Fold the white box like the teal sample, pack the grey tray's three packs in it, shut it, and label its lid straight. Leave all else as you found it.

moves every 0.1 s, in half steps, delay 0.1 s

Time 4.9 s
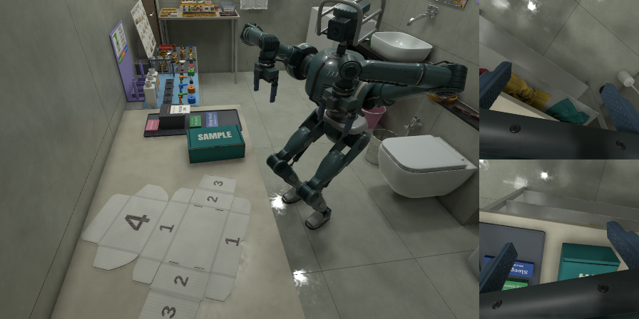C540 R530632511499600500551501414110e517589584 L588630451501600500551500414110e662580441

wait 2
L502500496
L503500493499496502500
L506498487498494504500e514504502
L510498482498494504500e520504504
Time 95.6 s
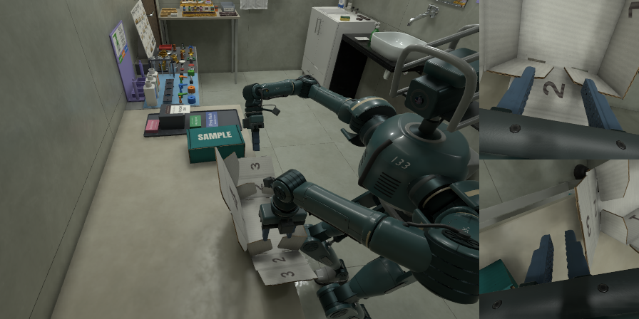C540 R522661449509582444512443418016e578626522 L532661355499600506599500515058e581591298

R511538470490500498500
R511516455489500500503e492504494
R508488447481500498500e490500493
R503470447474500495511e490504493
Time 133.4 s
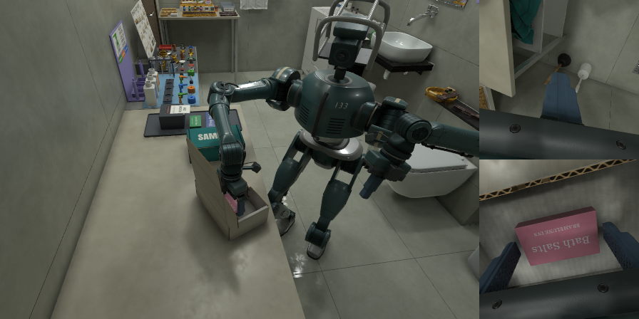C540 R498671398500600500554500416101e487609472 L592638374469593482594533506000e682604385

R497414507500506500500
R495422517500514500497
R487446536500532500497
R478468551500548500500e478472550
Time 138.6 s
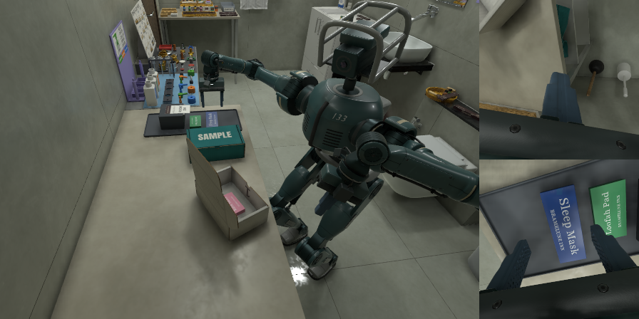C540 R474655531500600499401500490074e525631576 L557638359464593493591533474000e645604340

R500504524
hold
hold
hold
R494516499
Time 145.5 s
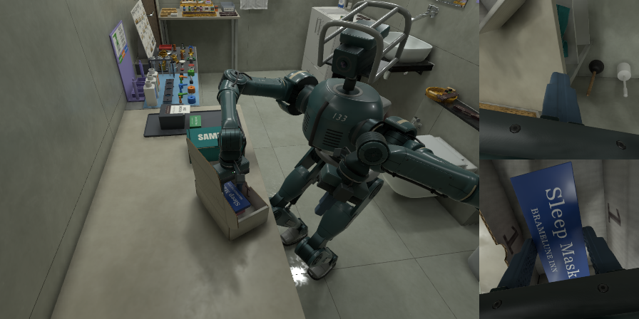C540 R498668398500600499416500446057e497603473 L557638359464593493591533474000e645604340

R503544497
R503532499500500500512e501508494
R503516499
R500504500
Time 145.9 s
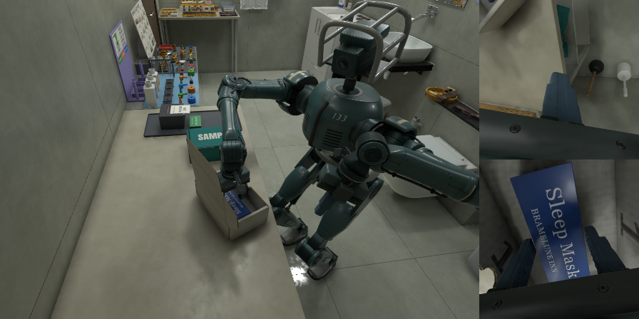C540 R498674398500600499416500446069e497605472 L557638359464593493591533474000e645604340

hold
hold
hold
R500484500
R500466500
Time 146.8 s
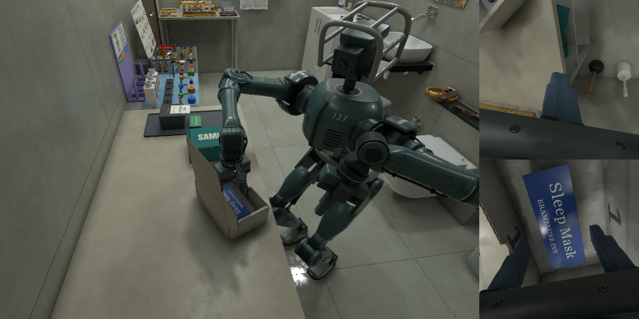C540 R498658399500600499416499446086e498599474 L557638359464593493591533474000e645604340

R480470546500488500500
R469488567500482500500
R462498584500478500500
R459500594500476500500e474498589
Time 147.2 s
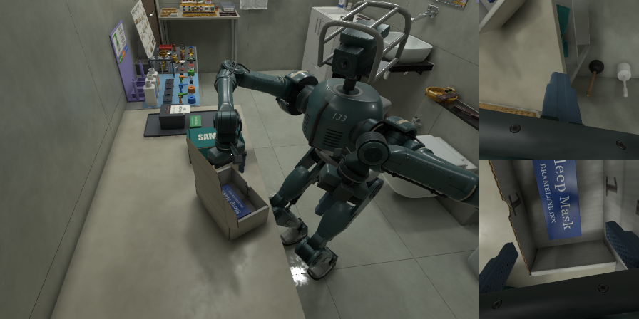C540 R491655414500600499424499435110e493597487 L557638359464593493591533474000e645604340

R460502598502476501500e481498594
R462502597502474501500
R464500598503474499500
R466500599500476500500
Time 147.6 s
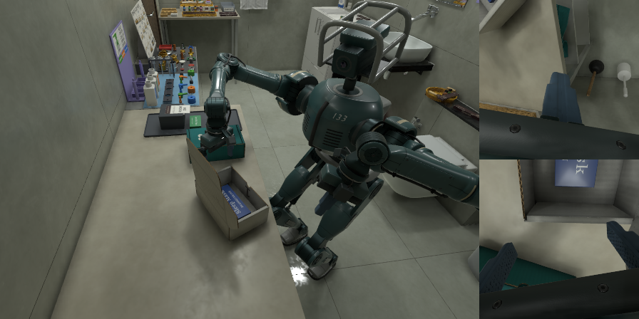C540 R483655435500600500438500422110e490598508 L557638359464593493591533474000e645604340

R468500599500476500500
R470500600500476500500
R470500600502476501500e516514590
R470500598502476501500e520516585
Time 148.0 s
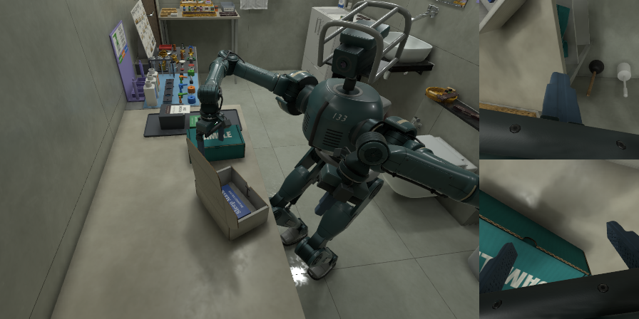C540 R476655457500600499453499412110e491602529 L557638359464593493591533474000e645604340

R470500598502476501500e523520582
R470500600500474500500e528522580
R471502601500474500500
R472500599502476501500
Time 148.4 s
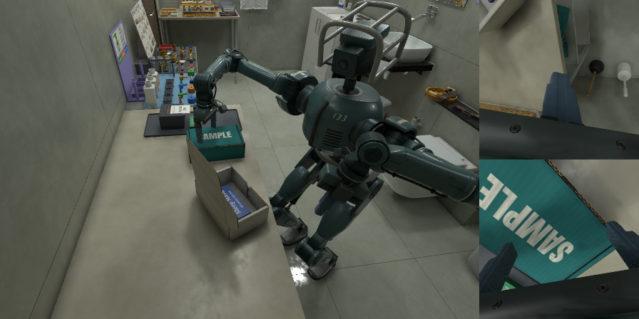C540 R470655476500600499468499405110e497607546 L557638359464593493591533474000e645604340

R470500598502476501500
R470500600500476500500
R470500600500476500500
R470500600502474501500
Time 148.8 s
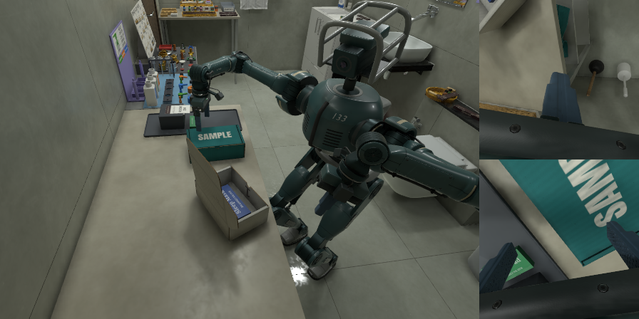C540 R463655500500600499488499401110e505614559 L557638359464593493591533474000e645604340

R470500598502474501500
R470502598502476501500
R470500594500476500500
R473500587500478500500
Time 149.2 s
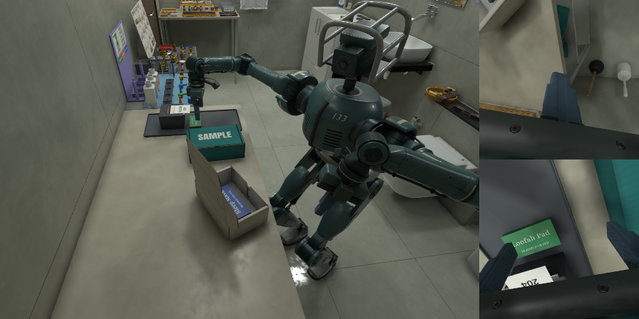C540 R457655521500600499506499400110e512619567 L557638359464593493591533474000e645604340

R480500566502484501500
R488500543501490503500
R493500521502494501500
hold
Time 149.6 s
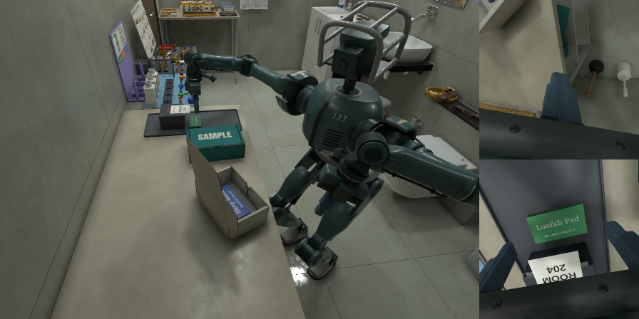C540 R455655529500600500513500401110e515621569 L557638359464593493591533474000e645604340

hold
hold
R500516500
R497534501
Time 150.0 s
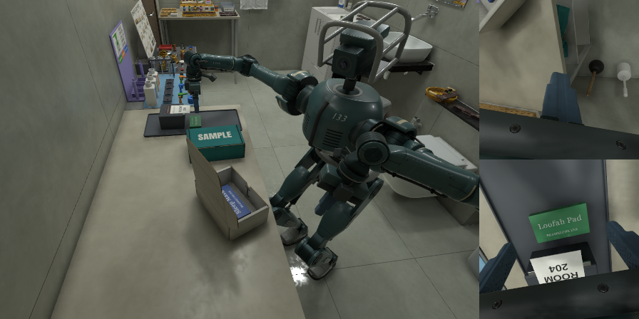C540 R455658529500600500513500401110e515621569 L557638359464593493591533474000e645604340

R497552501
R498564499
R498570499
R500568500497500501497
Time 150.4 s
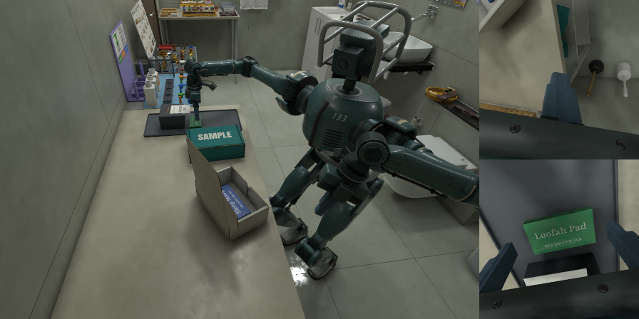C540 R454669529500600500513500401110e516623570 L557638359464593493591533474000e645604340

R500554500
R500540500500500500497
R498522499
R500508500500500500497
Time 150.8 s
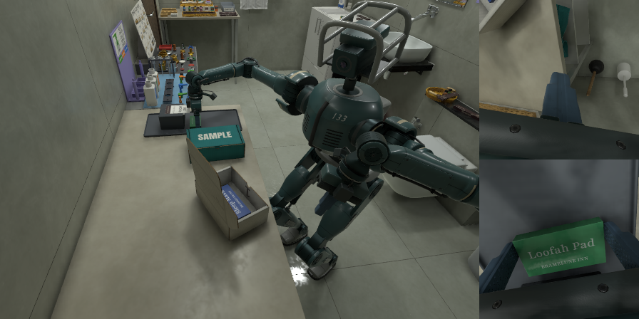C540 R454679529500600500513500401104e517624571 L557638359464593493591533474000e645604340

hold
R500498500500500500497
hold
R500498500500500500497
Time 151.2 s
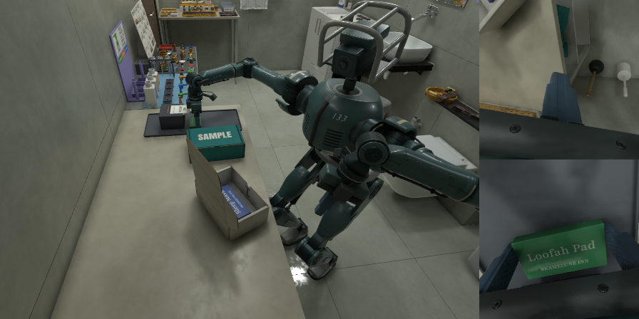C540 R454678529500600500513500401099e517624571 L557638359464593493591533474000e645604340

R500500500
R500500500500500500497
hold
R500500500500500500497
R500498500
R508488501
R517472501
R525448502
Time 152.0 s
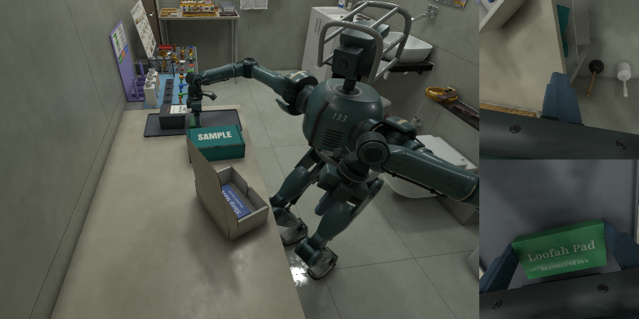C540 R455677529500600500513500401098e518625572 L556638359464593493591533474000e645604340

R527426503
R522416501
R513420495
R514444473500498500500
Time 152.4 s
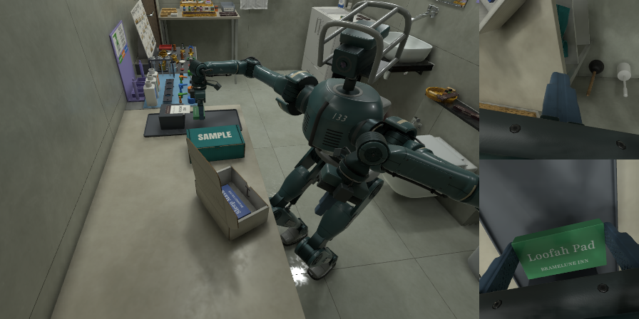C540 R460661529500600500513500401098e519624572 L557638359464593493591533474000e645604340

R519472447500494500500
R525490423501492498500
R527498407501492498500
R530502400500490500500
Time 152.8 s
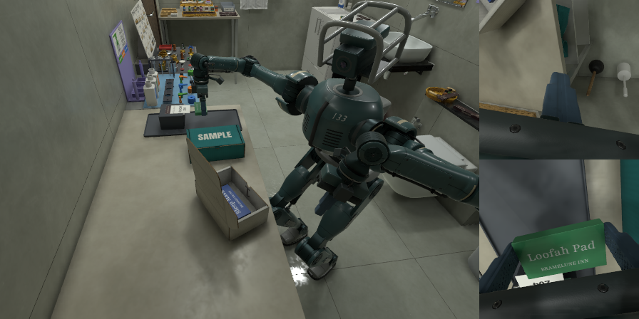C540 R465655514500600500518500402098e513621568 L557638359464593493591533474000e645604340

R531502398500490500500
R531500398500490500500e458470456
R531500398500490500500e457466449
R531500398498490499500e457466442
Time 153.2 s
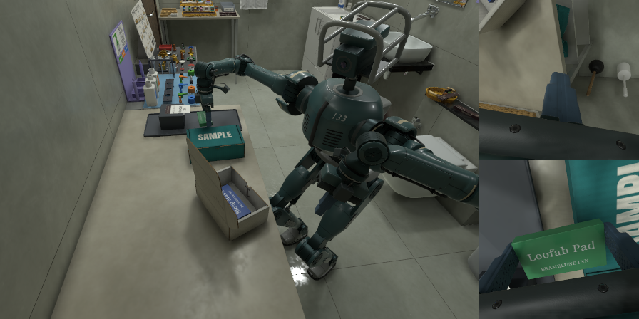C540 R471655495500600500524500403098e504615558 L556638359464593493591533474000e645604340

R531502398498490499500e456474435
R529500399500490500500e458472427
R529500397500490500500
R529500397498490499500
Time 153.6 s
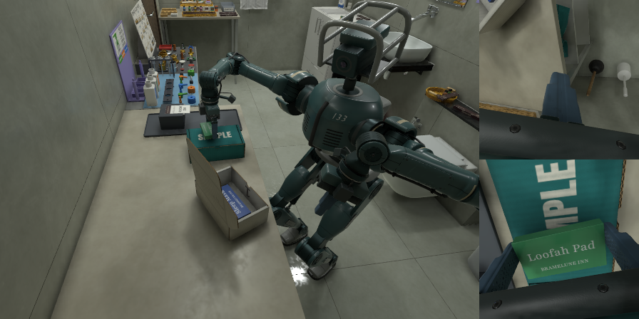C540 R478656470500600501532501405098e495609543 L557638359465593493591533474000e645604340

R530500400498490499500
R530500400500490500500
R531500398500490500500
R531500398498490499500e487482405
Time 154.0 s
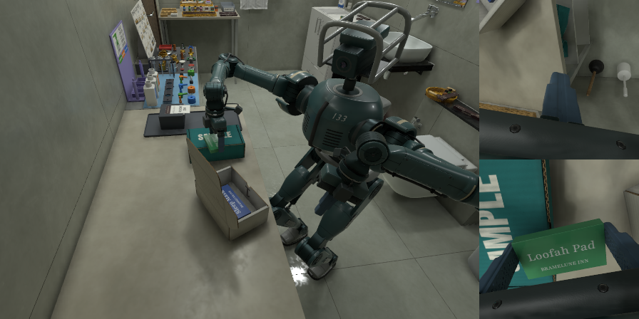C540 R484656451500600501539501408098e489605523 L557638359464593493591533474000e645604340

R530500400498490499500
R529500399499490502500
R529502397499490502500
R529500397500490500500
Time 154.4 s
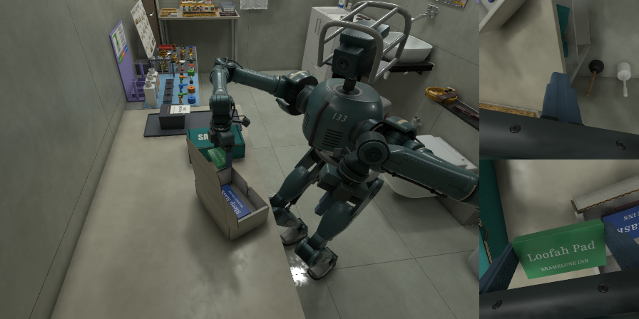C540 R491656429500600500545500411098e488603501 L557638359464593493591533474000e645604340

R530500400498492499500
R529500404498492499500
R526500409497492501500e529498412
R520502428499492502500e529494432
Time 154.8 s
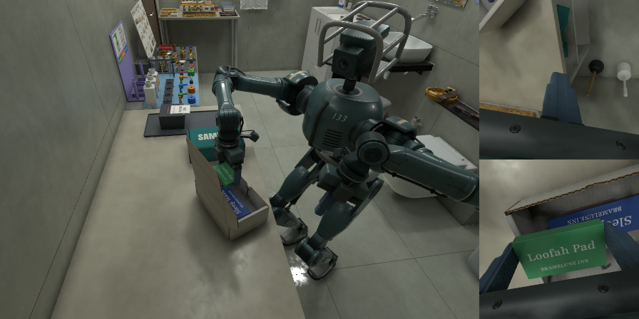C540 R497656407500600500551500414098e493603480 L557638359464593493591533474000e645604340

R514500454e521498457
R506500476498498499500
hold
hold
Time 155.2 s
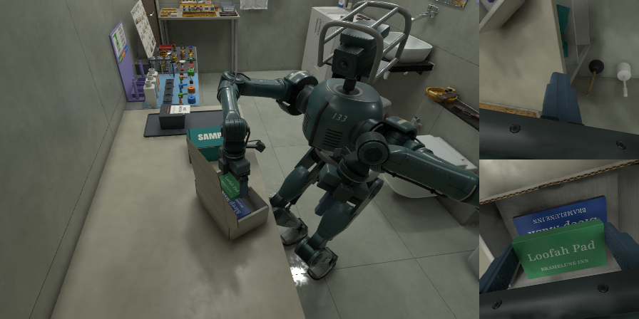C540 R500656399500600500554500416098e496603474 L557638359464593493591533474000e645604340

hold
R502514501
R502532501
R504550502
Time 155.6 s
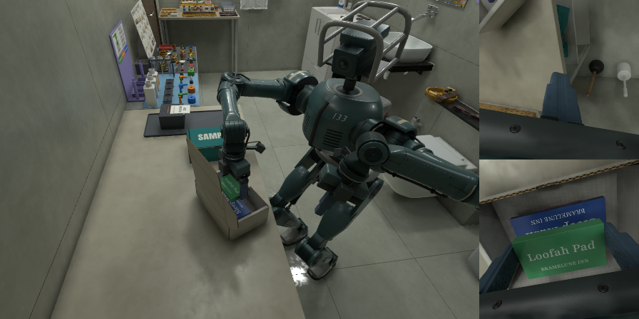C540 R500661399500600499554499416098e496605474 L557638359464593493591533474000e645604340

R504556502
R504552502
R502540501500500500511
R501522503
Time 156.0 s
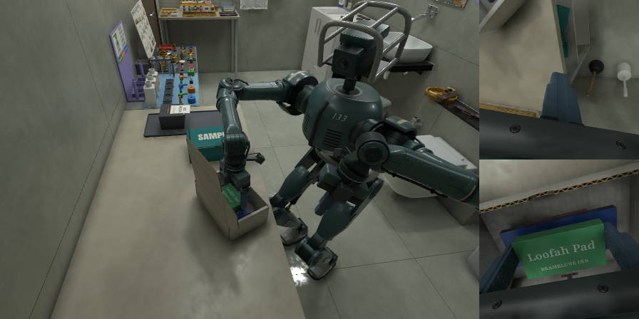C540 R501671399500600500554500416104e495610474 L557638359464593493591533474000e645604340

hold
R500500500
hold
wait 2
R500484500 L487494501507496499534
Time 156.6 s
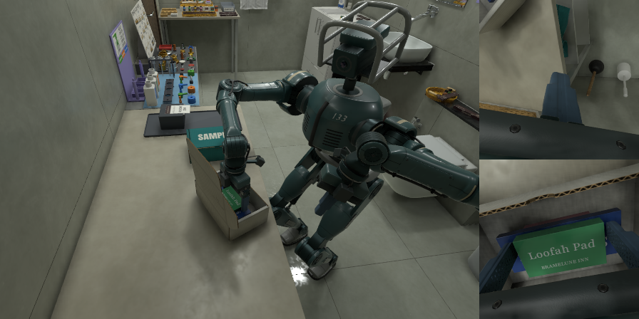C540 R501671399500600500554500416109e494610474 L557638359464593493591533474000e645604340

R500466500 L471488501515492496500
R499442502500504500500 L449478502527486494500
R497426507500508500460 L431468503535480494500
R490430524498526495460 L418462504543476492500
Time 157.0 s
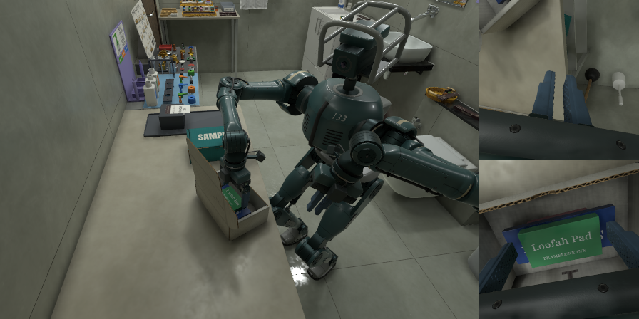C540 R501662399500600499552499415109e495605475 L549634359468595504594533487021e635599339

R482446540498544490460 L411458503545474491500
R478462551497558488460 L407456503548474490500e410472511
R476468555495562487460 L408456501548474490500
R473470556496564485460e484484576 L408456501545474491500
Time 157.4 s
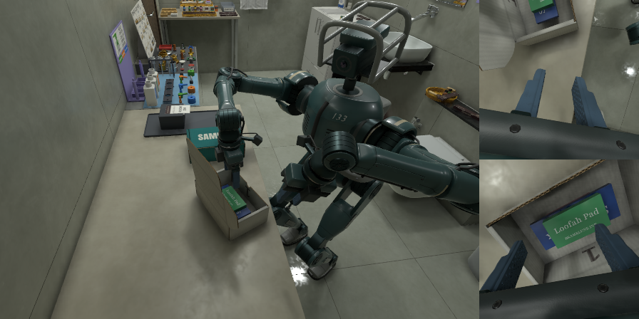C540 R496650410507600495514494401070e491602488 L527624360472590534596523518034e615593341

R473470556496564485464 L408456501545474491500
R474470554497564486500 L406454501547474492500
R472470553497564486500 L407454499547474492500
R472472549497562488500 L416458498543474492500
